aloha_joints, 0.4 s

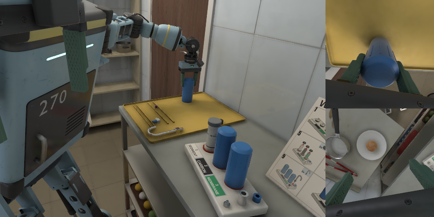R joints 15 134 30 119 140 -86 41, 320 -290 431, 0 0 -100, 0 100 0, 110. L joints 93 97 -92 80 -85 74 -75, 298 706 104, 0 0 -100, -84 -54 0, 57. Torso joints 474. Base. Camera 500 -466 536, -25 86 -44, 95 30 4
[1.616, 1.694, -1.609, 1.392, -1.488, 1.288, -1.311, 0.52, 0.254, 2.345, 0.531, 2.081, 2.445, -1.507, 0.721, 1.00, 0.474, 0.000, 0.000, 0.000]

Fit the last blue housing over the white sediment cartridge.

[1.758, 1.723, -1.592, 1.433, -1.537, 1.437, -1.290, 0.43, 0.258, 2.343, 0.531, 2.080, 2.446, -1.510, 0.721, 1.00, 0.473, 0.000, 0.000, 0.000]
